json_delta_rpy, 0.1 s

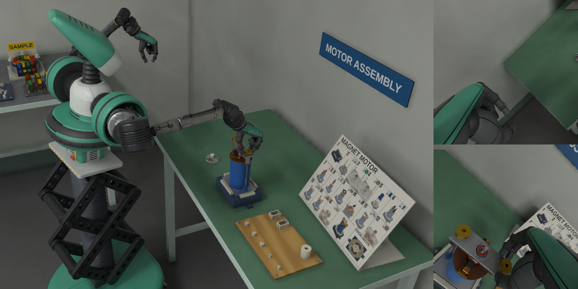R 375 -518 237, -1 -1 -100, 99 -16 -1, 27, tips 15 26 124, 23 68 126, 6 68 125, -10 40 64, -21 39 58. L 410 184 338, -1 0 -100, -91 42 1, 8, tips 15 -31 124, 15 -63 126, 7 -44 74, -10 -40 66, -22 -39 59. Base. Camera -631 -1512 1161, 55 64 -54, 77 -64 3

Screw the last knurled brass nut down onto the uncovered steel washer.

{"right": {"rotation": {"roll": -0.2, "pitch": 0.3, "yaw": 11.7}}}
